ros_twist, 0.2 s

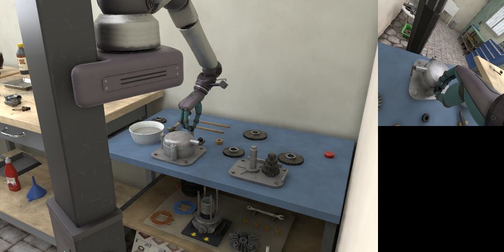R 445 236 93, -1 -2 -100, -100 9 1, 13, tips 14 34 123, 23 63 125, 5 61 124, -10 43 56, -22 42 51. Base. Camera -314 -638 572, 60 70 -38, 76 -65 -1

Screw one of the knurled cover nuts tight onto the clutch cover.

twist: {linear: {x: 0.005, y: 0.000, z: -0.003}, angular: {x: 0.01, y: 0.01, z: -0.71}}
gripper: {position: 0.000}
thumb: {thumb_x: 0.000, thumb_y: 0.000, thumb_z: 0.000}
index: {index_x: 0.000, index_y: 0.000, index_z: 0.000}
middle: {middle_x: 0.000, middle_y: 0.000, middle_z: 0.000}
ring: {ring_x: 0.000, ring_y: 0.000, ring_z: 0.000}
little: {little_x: 0.000, little_y: 0.000, little_z: 0.000}
cmd_vel: {linear: {x: 0.000, y: 0.000}, angular: {z: 0.00}}
